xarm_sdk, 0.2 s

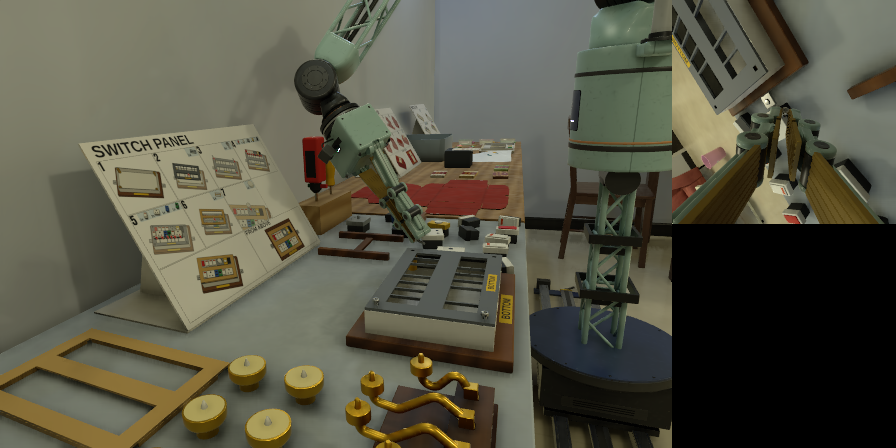R 457 806 71, -61 16 -77, 55 -62 -57, 7. Base. Camera 280 1595 304, 38 -89 -26, -92 -38 -5
arm.set_servo_cartesian([457.0, 805.8, 71.3, -143.7, 16.7, 53.6])
arm.set_gripper_position(35)
base.move(0.0, 0.0, 0.0)

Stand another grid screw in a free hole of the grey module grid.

arm.set_servo_cartesian([457.5, 815.7, 78.0, -142.2, 2.8, 66.1])
arm.set_gripper_position(24)
base.move(0.1, 0.0, 0.0)
